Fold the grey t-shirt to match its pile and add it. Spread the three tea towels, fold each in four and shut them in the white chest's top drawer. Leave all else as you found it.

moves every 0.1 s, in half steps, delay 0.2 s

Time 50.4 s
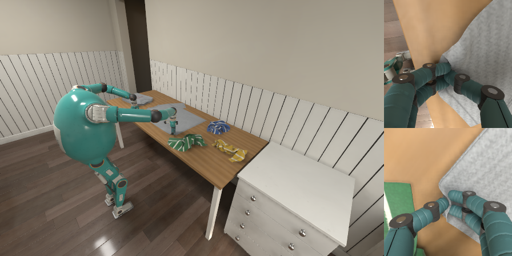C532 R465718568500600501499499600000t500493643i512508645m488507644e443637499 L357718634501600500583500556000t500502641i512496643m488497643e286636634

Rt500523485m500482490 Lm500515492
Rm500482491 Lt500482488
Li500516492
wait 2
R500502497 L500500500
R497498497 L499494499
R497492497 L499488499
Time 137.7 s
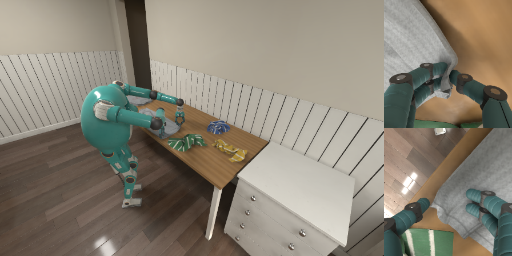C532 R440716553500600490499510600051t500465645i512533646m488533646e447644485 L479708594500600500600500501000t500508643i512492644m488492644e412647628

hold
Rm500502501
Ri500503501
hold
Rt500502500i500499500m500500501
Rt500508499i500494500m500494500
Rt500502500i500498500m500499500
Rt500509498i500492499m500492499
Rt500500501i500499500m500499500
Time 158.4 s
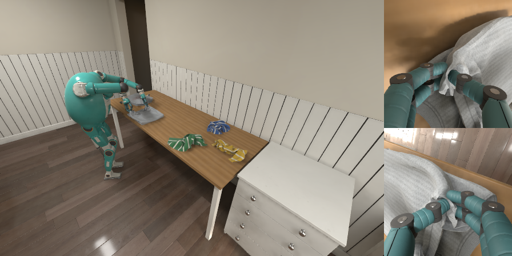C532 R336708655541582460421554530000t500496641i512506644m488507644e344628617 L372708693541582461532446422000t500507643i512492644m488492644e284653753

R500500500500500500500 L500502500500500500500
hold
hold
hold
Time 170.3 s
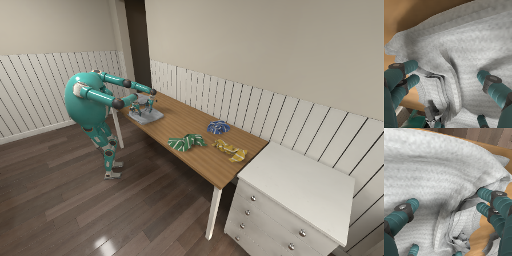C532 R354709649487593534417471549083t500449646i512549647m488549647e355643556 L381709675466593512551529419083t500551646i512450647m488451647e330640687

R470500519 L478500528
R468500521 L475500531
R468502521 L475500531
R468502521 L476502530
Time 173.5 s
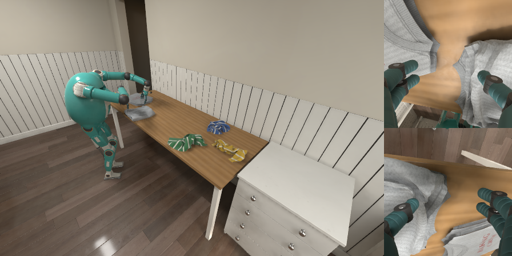C532 R315697669487593533417471548083t500449646i512549647m488549647e356643582 L358697713466593512550529419084t500551646i512450647m488451647e311632739

hold
hold
hold
hold
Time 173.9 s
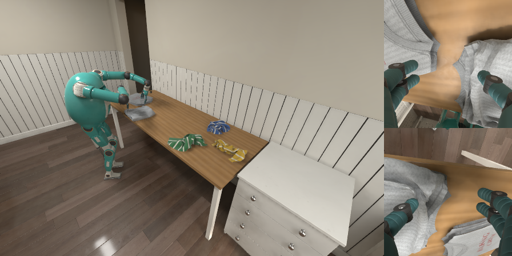C532 R315697669487593533417471548084t500449646i512549647m488549647e355643581 L358697713466593512550529419084t500551646i512450647m488451647e311631739

hold
R505486497496506499500 L501484506499496494500
R513470493490510497500 L500468513499490489500
R519456489484514498500 L500452520498486483500
R522450485480518497500 L497448523498482480500
R527444478477520497500 L497444523497480478500
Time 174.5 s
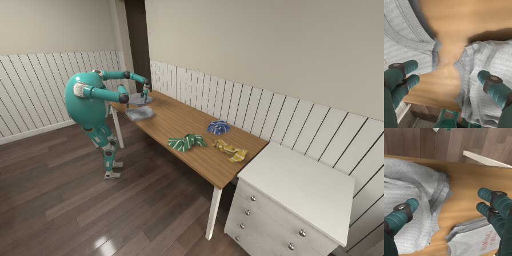C532 R317694668489595531419474552084t500449646i512549647m488549647e356640582 L358694714470595510554526420084t500551646i512450647m488451647e309629741

R530442475477522497500 L498444522497478478500
R529442472482520496500 L502450517498480483500
R532444469488518499500 L502456514499484489500
R534446466493516499500 L503458512498484493500
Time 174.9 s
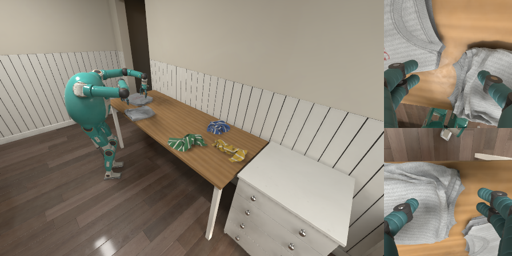C532 R323680663495599515428486568084t500449646i512549647m488549647e357626585 L358681719486599505570514430084t500551646i512450647m488451647e299622751

R534448466493514499500 L504458511499484494500
R534448466493514499500 L503462512499484494500
R536448467494516498500 L501464511499486494500
R536450464494516498500 L501466508499486494500
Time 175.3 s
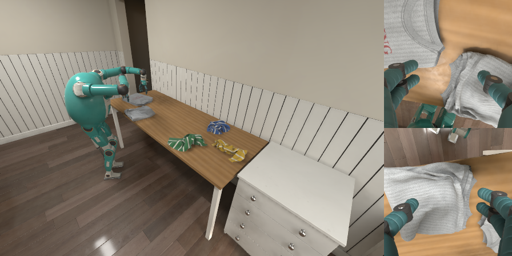C532 R331669655497600509437491577084t500449646i512549647m488549647e358618579 L359672722491600503579509439084t500551646i512450647m488451647e296618752

R537450463493516499500 L502468507499486494500
R538452461493514499500 L502474507498484493500
R540454463494514498500 L502476507498484493500
R536462464494514498500 L501482506498486496500
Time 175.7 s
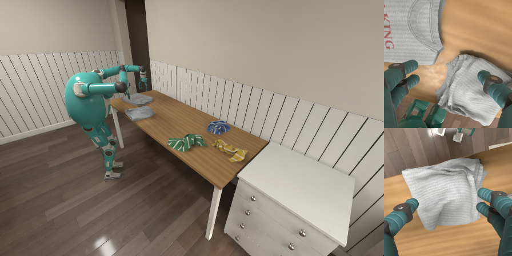C532 R339658647499600505446495584084t500449646i512549647m488549647e358611572 L359664724496600501585504448084t500551646i512450647m488451647e294615754

R533466468496512499500 L500486503500490497500
R527474475496510499500e493466477 L500492500500492497500
R519482482e492458481 L500494500500494497500
R510488490498504499500e493472489
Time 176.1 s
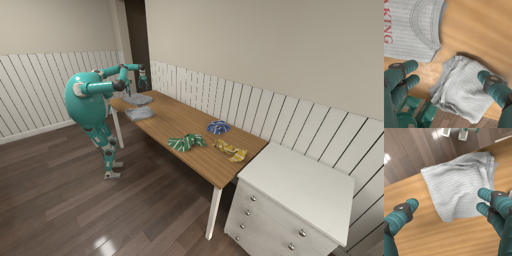C532 R346650641500600502454498589084t500449646i512549647m488549647e358608567 L360661725499600500590501456084t500551646i512450647m488451647e292614754

L500500500500498500500
R500500500500500500500
hold
hold
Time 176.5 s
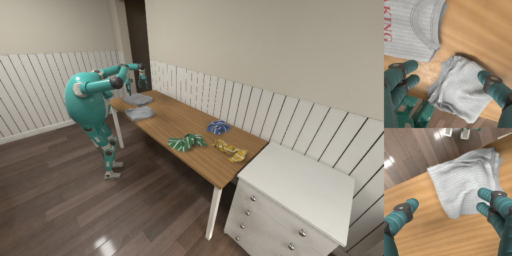C532 R348647638501600500457500590084t500449646i512549647m488549647e356602564 L360660725500600500591500459084t500551646i512450647m488451647e292613755

hold
E492500
E471500
E447500
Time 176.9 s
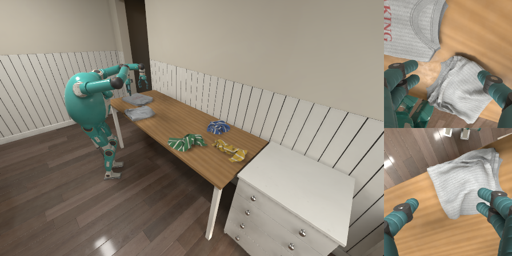C532 R348648638500600500457500590084t500449646i512549647m488549647e356602564 L360660725500600500591500459084t500551646i512450647m488451647e292613755

E434500
E443500
hold
hold
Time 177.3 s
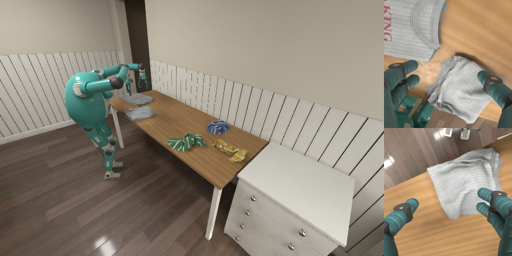C532 R348648638500600500457500590084t500449646i512549647m488549647e356602564 L360660725500600500591500459084t500551646i512450647m488451647e292613755

hold
hold
hold
hold
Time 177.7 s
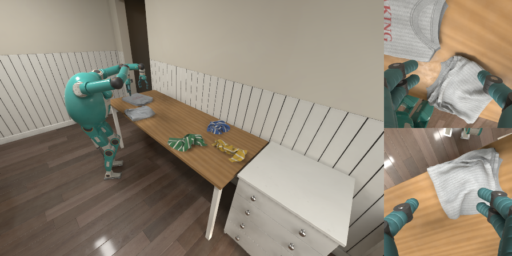C532 R348648638500600500457500590084t500449646i512549647m488549647e356602564 L360660725500600500591500459084t500551646i512450647m488451647e292613755

hold
B499502500
B496506500
B492513500
B487520500
L496500505 B483526500
B481530500
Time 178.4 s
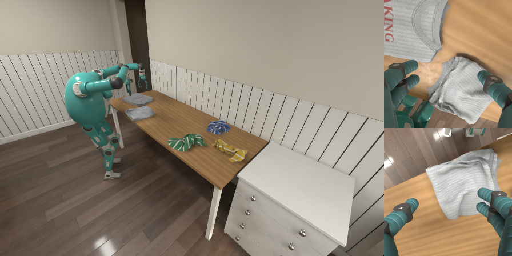C532 R347648640500600501457500590084t500449646i512549647m488549647e354602566 L358660726500600500591500459084t500551646i512450647m488451647e290613757

B479533500
B479534500
B480533500
B481530500
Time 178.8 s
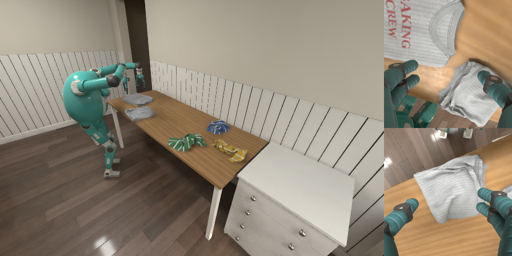C532 R336648651500600500457500590084t500449646i512549647m488549647e343602576 L347660737500600500591500459084t500551646i512450647m488451647e279613767

B483526500
B486521500
B491515500
B495508500
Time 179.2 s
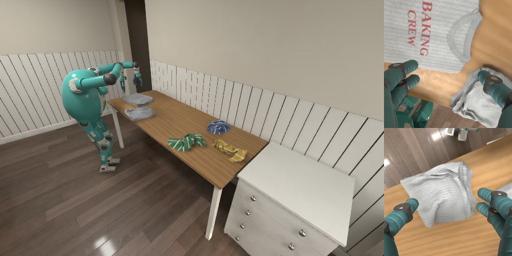C532 R323648663501600500457500590084t500449646i512549647m488549647e330602589 L334660750500600500591500459084t500551646i512450647m488451647e266613780

hold
hold
hold
hold
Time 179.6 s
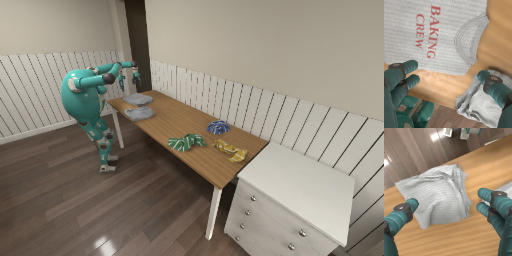C532 R321648665500600500457500590084t500449646i512549647m488549647e329602591 L332660752500600500591500459084t500551646i512450647m488451647e264613782

hold
hold
hold
hold
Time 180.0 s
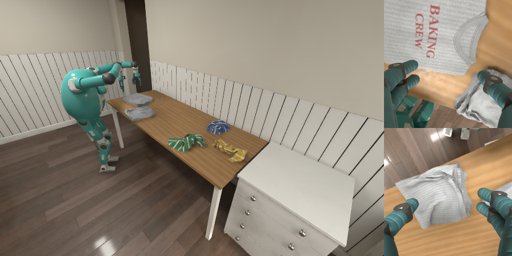C532 R321648665500600500457500590084t500449646i512549647m488549647e329602591 L332660752500600500591500459084t500551646i512450647m488451647e264613782

R499506504498498499500t500501500 L508506486498506499500t500499500
R499514508496494499500 L518514471497512497500
R499522513497490497500t500505500i500497500m500498500 L528522457497518497500t500495500i500503500m500503500
R499528514497488497500t500502500i500499500m500499500 L530526450497522497500t500498500i500502500m500501500
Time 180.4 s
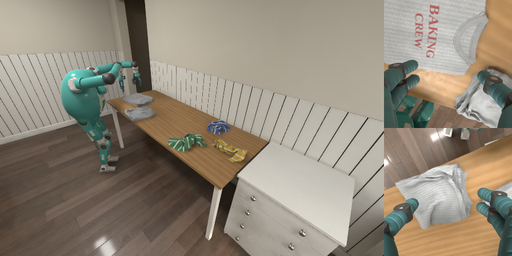C532 R321648665501600500456500590084t500449646i512549647m488549647e329602591 L332661751500600499591500458084t500551646i512450647m488451647e265614781

R499534514495486496500t500504500i500497500m500498500 L533528444496524494500t500496500i500503500m500503500
R499538514493486495500t500500499i500499500 L533532442494526493500t500500499i500501500m500501500
R498540516493486495500t500502500i500497500m500498500 L533536444493528495500t500498500i500503500m500503500
R499542514493486495500t500499500i500499500 L532538446495528496500t500501500i500501500m500501500
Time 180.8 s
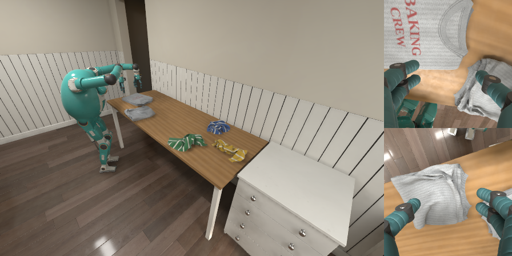C532 R320654668503600497448504586079t500452646i512548647m488548647e330605596 L339666740503600496583496444079t500548646i512452647m488452647e271617777

R499546513495486496500t500503501i500497500m500498500 L531538448496528494500t500498500i500503500m500503500
R497548512495486496500t500501500i500499500 L528538451494528493500t500501500i500500499m500500499
R498550510495486496500t500503500i500497500m500498500 L527538453494526493500t500497500i500503500m500503500
R498552510493486495500t500500499i500499500 L526538456494526493500t500501500i500501500m500501500
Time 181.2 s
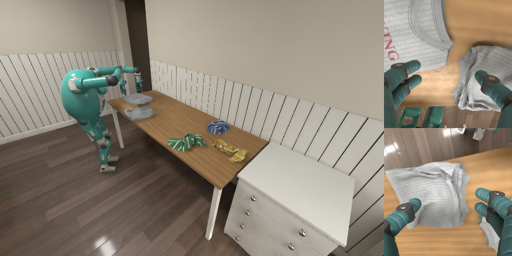C532 R320665671508599492439511578075t500454646i512545647m488546647e330611603 L347675727505599491567490426075t500547645i512454647m488455647e280624770

R499552508493486495500t500502500i500497500m500497500 L522540459494528493500t500499500m500500501
R498554506495486496500t500500501i500500499m500501500 L520542460494528493500m500501500
R499554504495486496500t500500501i500501500m500499500 L519542462496526494500t500499500m500500499
R499556502495488496500t500499500i500501500e498520516 L520542465496524494500t500499500m500500499
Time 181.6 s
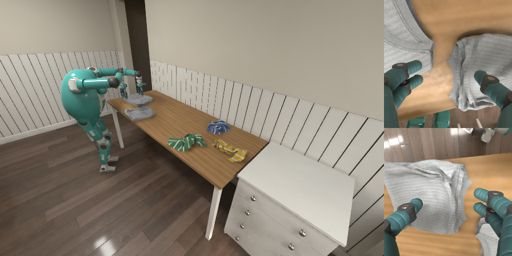C532 R320676673512599489431517571071t500455645i512543647m488544647e330616607 L352684717507599485550484415074t500546645i512456647m488455647e284630764

R501558503497492497500 L518542466495518496500
R500562500499496497500 L515544467
R500568500 L514548471500502500500
R500568500 L512546475
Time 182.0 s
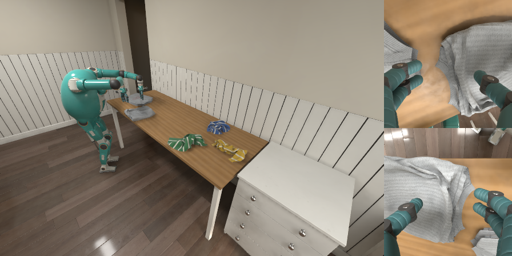C532 R320689674515598487427520565072t500455646i512544647m488544647e330622610 L356693709507598481536479409073t500546645i512456647m488456646e288635759

R500564500500500500500 L506546485
R501554498 L502546494
R500542500 L500540500
R500530500 L500530500
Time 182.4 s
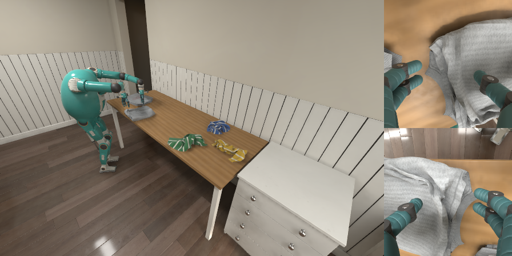C532 R320703674516598486427521565073t500455646i512544647m488544647e330630611 L358703705507598481535480409073t500546645i512456647m488456646e290640754

R500516500 L500516500
hold
hold
hold
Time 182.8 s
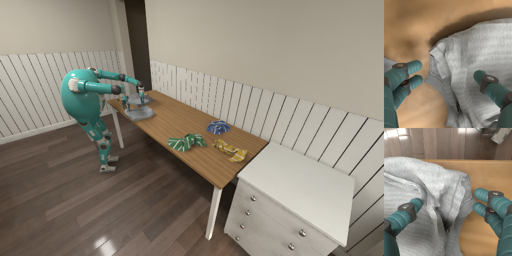C532 R320708674516598486427521565073t500455646i512544647m488544647e329633611 L358708705507598481535479409073t500546645i512456647m488456646e289642754

R500506500 L500508500
R501512498 L501514498
R501516498 L501516496
R503516499 L501514496501502498500
R503516499499498502500 L501516496
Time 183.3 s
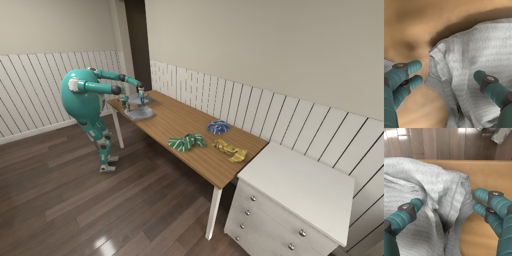C532 R320710674516598486427521565073t500455646i512544647m488544647e329634611 L358710704507598481535479409073t500546645i512456647m488456646e289643753

R503514499 L501516496
R500508500500500500500
hold
hold
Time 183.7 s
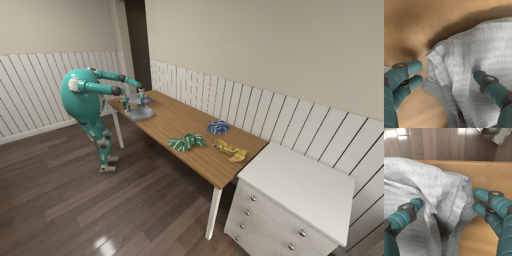C532 R320713673515598486426520564073t500455646i512544647m488544647e329636611 L358713704508598481534479408073t500546645i512456647m488456646e290645752

hold
R500502500
L500504500
R501504498 L500506500
R501506498 L501508498
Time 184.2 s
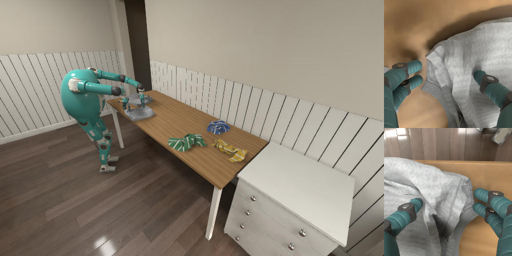C532 R320713673515598486426521564073t500455646i512544647m488544647e329636611 L358714704508598481534479408073t500546645i512456647m488456646e290645752

R503508499 L501506498
R503506499 L501506498
R501506498 L501506498
L501508498
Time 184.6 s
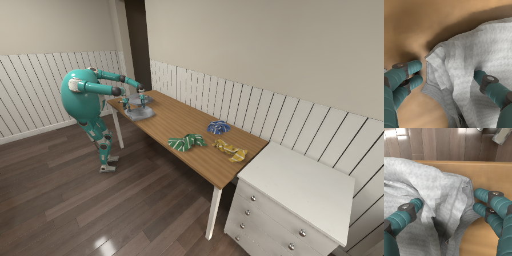C532 R320715673515598486426520564072t500455646i512544647m488544647e329637610 L358715703508598481534479408073t500546645i512456647m488456646e290646751

Rm500501500 L501510498
hold
R503506499 L500508500m500500501
L500506500i500501501
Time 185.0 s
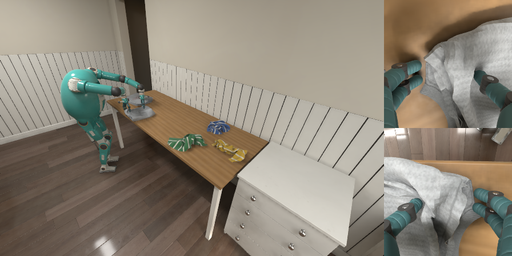C532 R320715673515598487426520564072t500455646i512544647m488543647e329637610 L358715703508598481534480408073t500546645i512455646m488456646e290646751

hold
Rm500502500
L500506500
Lm500500501
hold
Rt500503500i500498501m500499501 Lt500497500i500503500m500503500
Rt500505499i500496500m500496500 L501506498496500499500t500496500
R503504497497500497500t500510499i500492500m500492500 Lt500492500i500506500m500507500
Rt500514498i500488499m500488499 Lt500488499i500510500m500510500
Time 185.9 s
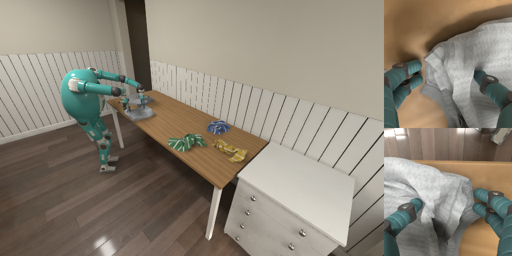C532 R320715673515598487426519564072t500455646i512544646m488543646e329637610 L358715703507598482534480408072t500545645i512456647m488456647e290646751

R504504495497500497500t500514498i500488499m500487499 L501506496496500499500m500510500
R503502497497500497500t500512499i500489499m500489499 Lt500488498i500512499m500511499
R503502499t500507500i500492500m500492500 L501504498496500499500t500501500i500502500m500501500
R503504499499500497500t500503500 L501504496t500498500i500502500m500502500
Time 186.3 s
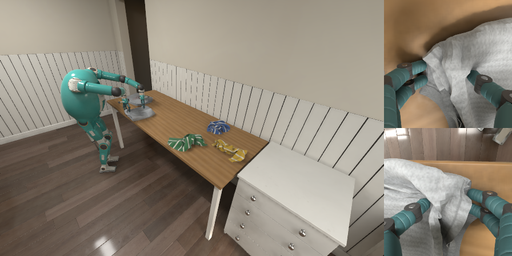C532 R321716673516598486426522564045t500470644i512532645m488531645e329637611 L359716703508598480534479408051t500533645i512465646m488466646e290646751

R503506497t500501500 L501504496496500499500t500497500i500502500m500502500
R503506497498500499500t500499501i500500501m500500501 L501506496t500496500
R503506497t500497501i500502501m500502501 Lt500500501i500503501m500502501
R503508497496500499500t500496501i500503501m500503501 L501506496497500501500t500498500i500502500m500502500
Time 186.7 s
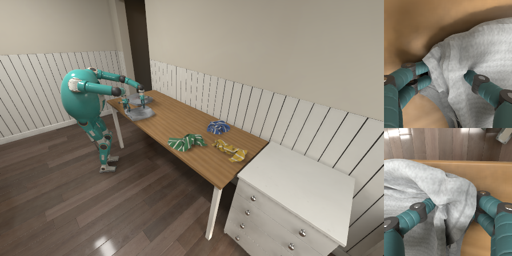C532 R321716672518597485426523564035t500474644i512526645m488526645e328637611 L359716702509597479534477409043t500529644i512469646m488469646e289647751

R504508495t500499501i500501501m500501501 L501508496496500500500t500492499i500506500m500506500
Rt500504500i500499501m500499501 L502508494t500487497i500509499m500510499
R504506495499502497500t500509499i500495500m500495500 Lt500488497i500509499m500509499
R507506494497502497500t500513497i500492499m500492499 L501506496498500499500t500490498i500509499m500509499
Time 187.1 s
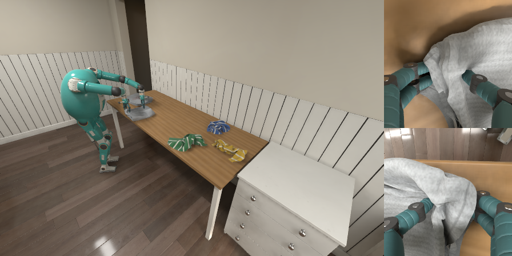C532 R321716672518597484426524563038t500470645i512526646m488526646e328637612 L359716702509597477534476409038t500527645i512472646m488472646e289647751

Rt500513496i500491498m500491498 Lt500492499i500507499m500507499
R503504497t500511497i500492498m500491498 L503504499496500499500t500493499i500506499m500506499
R501504496499500497500t500508498i500493499m500492499 L503504499t500494499i500506499m500505499
R501504496497500497500i500494499 L501504498m500504500
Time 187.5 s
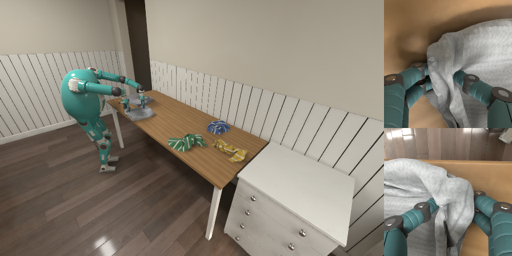C532 R322716672519597483427525564021t500481643i512519645m488520645e328637612 L359717701509597476534475409016t500515642i512481645m488482645e289648751

R501506496t500507498i500494499m500494499 L501506498498500499500t500495499i500505500m500504500
R503506497i500494499m500493499 L501508498t500494498i500505499m500505499
R503506497t500507498 L501506496t500494498i500505499m500505499
Rt500507498i500494499 L501508496t500493498i500505499m500505499
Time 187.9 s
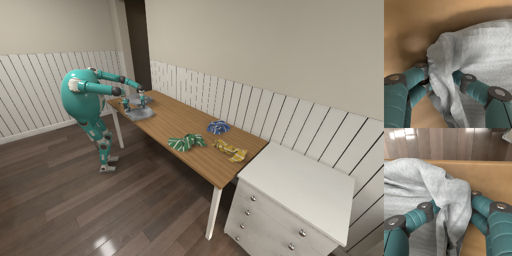C532 R323717671521596482427528563014t500485643i512515645m488516645e328637612 L359717700510596474533472410009t500512643i512486644m488486644e289649751

R504508495t500508498 L501508496i500505499
Ri500494498m500494498 L501508496i500505499m500505499
Rt500509497i500494498m500493498 Lt500493498i500506499
R504506495 L501508496
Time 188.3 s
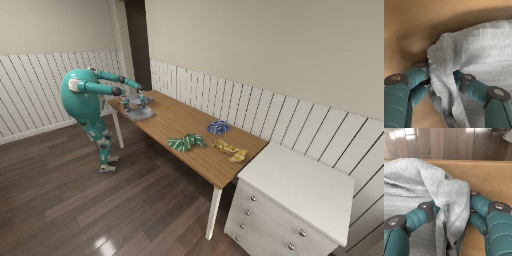C532 R323717671521596482427528563012t500485643i512514645m488515645e328637612 L360717700510596474534472410007t500511643i512486644m488487644e289649751

L501506496t500492497m500505499
Li500506499m500506499
L501506498m500506498
R501504496 Lt500492497i500507498
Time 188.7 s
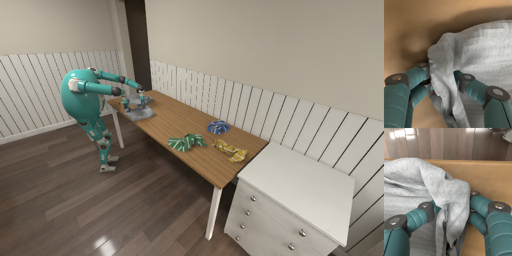C532 R323717671521596482427528563012t500485643i512514645m488515645e328637612 L360717700510596474534472410007t500511643i512487645m488488645e289649750

Lm500506498
L501504498
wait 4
R503498497 L501498498502498501500
R504490495501502503500 L501490496502496501500
R504480495501504503500 L504480495502494501500t500492497
R504474495501504503500i500494498 L506472496504492501500t500492497
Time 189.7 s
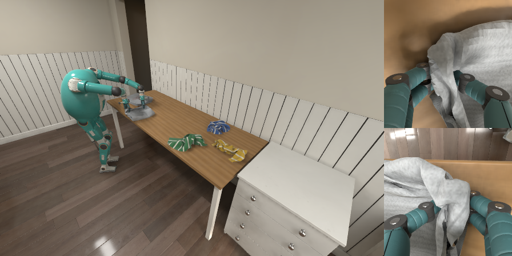C532 R324715671520596482428527564011t500486643i512514645m488514645e329636611 L360716699510596475535473410006t500511643i512487645m488488645e289648751

R504470495503504503500i500494498 L506466496504490501500m500506498
R507466494503506503500t500508497i500494498m500494498 L504466495503490503500t500492497i500507498
R507466494503506503500 L507466494503492503500m500507498
R507466494503504503500 L507466492503494503500t500491496
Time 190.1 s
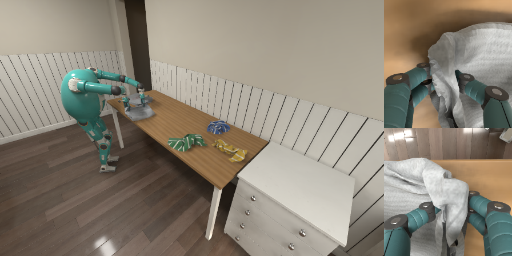C532 R325709669518597483430525567009t500487643i512513645m488513645e330633608 L361709699511597478541476412005t500510644i512487645m488488645e291644750

R506468491502502505500i500494498 L507468492503494503500
R507466492502502505500 L507468492506492502500i500508497
R507468492503504503500 L508468490506492502500
R507468492505504504500 L510468491505494504500
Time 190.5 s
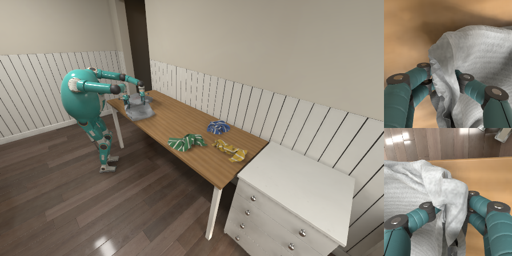C532 R326702668515598485430521568009t500487643i512513645m488513645e330630605 L362703697510598481546478414005t500510644i512488645m488489645e293640749

R510468491505502504500 L510468491505494504500
R511466489503502503500 L510468491506494502500
R511468489503502503500 L511468489504494501500
R510468491504504506500 L511468489503492503500
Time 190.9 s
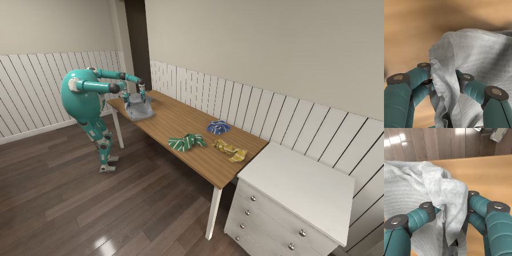C532 R328695666512598488431517571009t500487643i512513645m488513645e331626600 L365695696509599485550483415005t500510644i512488645m488489645e296636745

R511468489t500508497 L513468490505492504500
R511468487503502503500 L513470488505494504500
R511472489503502503500 L511472489504494501500
R510476491503502503500m500493498 L508476490504494501500
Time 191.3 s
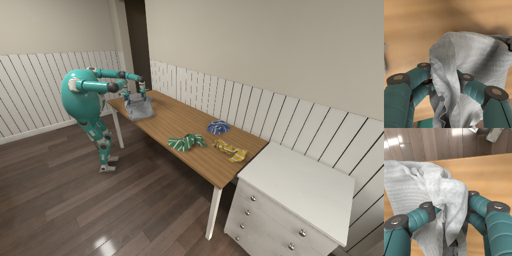C532 R330688664509599490432514572009t500487643i512513645m488513645e331622596 L367688693507599489555487418005t500510644i512488645m488489645e298631740

R507482492503502503500t500508497 L507482492
R505486493i500493498 L507486494502498501500
R503494497 L503494497502498501500
Rt500509497
